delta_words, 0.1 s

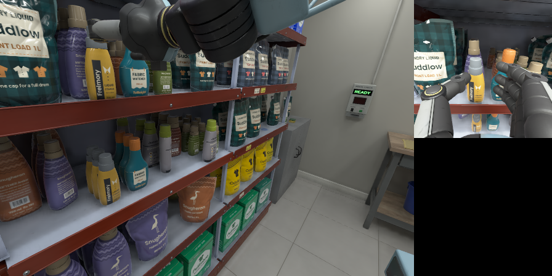R -192 -44 476, -75 5 66, 67 1 75, 52, tips 0 -39 176, 30 36 178, 0 36 178, -30 36 178. Base. Camera 444, 2 35 94, 100 -6 0

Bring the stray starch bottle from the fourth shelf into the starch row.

R left 18 up 8 away 3 tipaway 1 cw 1t500500500i500500500m500500500r500500500 B500500500
